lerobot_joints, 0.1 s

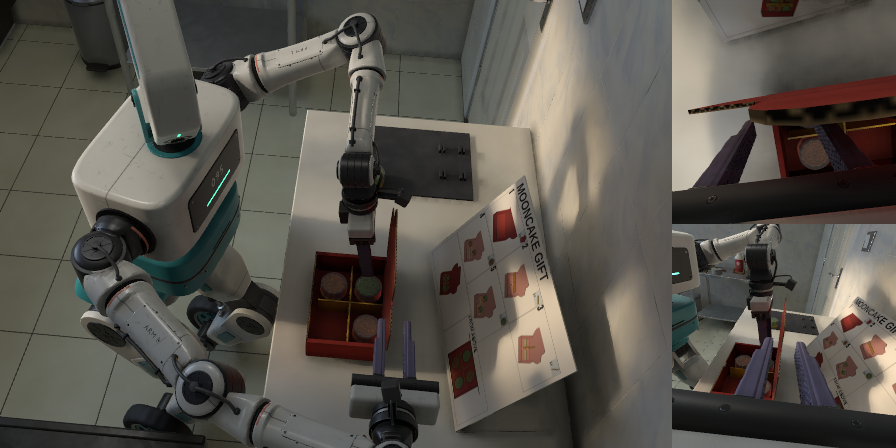R joints 89 31 -63 30 145 -111 -82, 554 -180 275, -25 93 -26, 97 26 0, 30. L joints 118 24 -109 107 103 -76 94, 440 76 91, 16 3 -99, 26 -96 1, 78. Torso joints 256. Base. Camera 613 -734 1256, -18 58 -79, 94 34 4
{"right_j1.pos": 89.2, "right_j2.pos": 31.0, "right_j3.pos": -63.3, "right_j4.pos": 30.4, "right_j5.pos": 145.2, "right_j6.pos": -110.6, "right_j7.pos": -82.2, "right_grip.pos": 23, "left_j1.pos": 117.6, "left_j2.pos": 23.6, "left_j3.pos": -109.3, "left_j4.pos": 106.7, "left_j5.pos": 103.1, "left_j6.pos": -76.3, "left_j7.pos": 93.7, "left_grip.pos": 61, "t1.pos": 256.1, "forward.pos": 0.0, "left.pos": 0.0, "turn_left.pos": 0.0}

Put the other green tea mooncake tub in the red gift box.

{"right_j1.pos": 89.2, "right_j2.pos": 31.0, "right_j3.pos": -63.3, "right_j4.pos": 30.6, "right_j5.pos": 145.1, "right_j6.pos": -110.5, "right_j7.pos": -82.1, "right_grip.pos": 23, "left_j1.pos": 118.8, "left_j2.pos": 33.6, "left_j3.pos": -110.0, "left_j4.pos": 114.4, "left_j5.pos": 102.8, "left_j6.pos": -77.7, "left_j7.pos": 91.4, "left_grip.pos": 61, "t1.pos": 256.1, "forward.pos": 0.0, "left.pos": 0.0, "turn_left.pos": 0.0}
